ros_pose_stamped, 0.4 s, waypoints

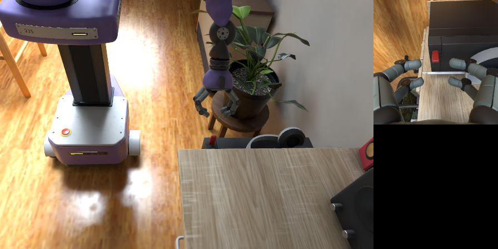R 274 481 624, 47 2 -88, -1 100 2, 44, tips 18 -30 130, 18 30 131, -18 30 131, -18 -30 131. Camera 808 268 1240, -62 15 -77, 9 99 12
pose: {position: {x: 0.2736, y: 0.4809, z: 0.6236}, orientation: {x: -0.002, y: 0.970, z: 0.009, w: 0.242}}
gripper: {position: 0.0436}
thumb: {thumb_x: 0.0184, thumb_y: -0.0298, thumb_z: 0.1304}
index: {index_x: 0.0184, index_y: 0.0298, index_z: 0.1310}
middle: {middle_x: -0.0184, middle_y: 0.0299, middle_z: 0.1307}
ring: {ring_x: -0.0184, ring_y: -0.0298, ring_z: 0.1306}

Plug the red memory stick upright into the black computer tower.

finished: true
